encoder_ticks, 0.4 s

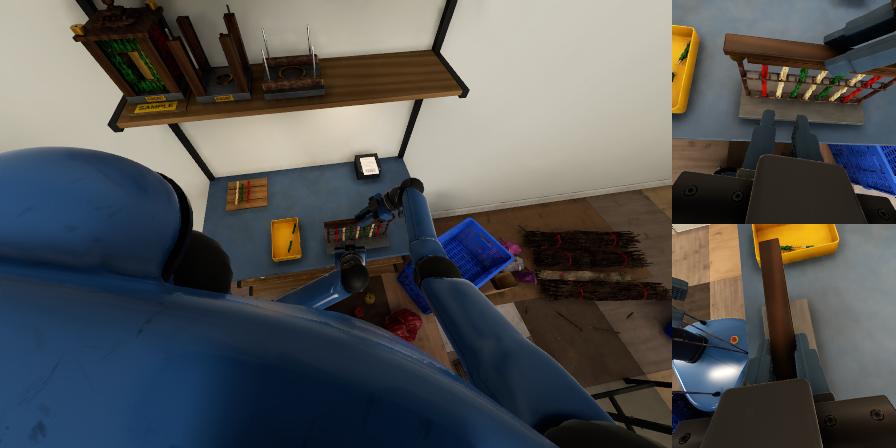R joints -21 39 44 44 -93 -103, 523 120 182, -38 59 -71, 84 54 0, 24. L joints -42 -18 121 -41 -85 66, 399 121 199, 63 31 -71, 45 -89 0, 20. Torso joints 831. Base. Camera 88 26 919, 45 20 -87, 41 -91 0
1807,2489,2552,2543,990,876,24,1565,1848,3427,1578,1077,2796,20,831,0,0,2048

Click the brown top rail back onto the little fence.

1807,2514,2469,2541,1032,838,0,1574,1852,3424,1583,1081,2788,20,830,0,0,2048
